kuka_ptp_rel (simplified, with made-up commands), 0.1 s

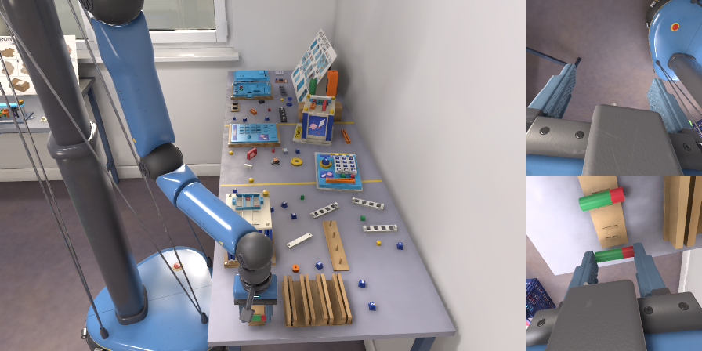R joints 61 4 81 0 -84 -134, 258 -541 40, 0 0 -100, 96 -30 0, 48. L joints 90 -8 121 0 -113 -90, 80 509 193, 0 0 -100, 0 -100 0, 94. Torso joints 815. Base. Camera 120 -1044 846, 24 76 -60, 95 -30 0

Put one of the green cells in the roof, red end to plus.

R: PTP_REL {A1 -0.02, A2 -0.01, A3 0.18, A4 0.00, A5 -0.18, A6 0.02}
R: GRIP(35.8)
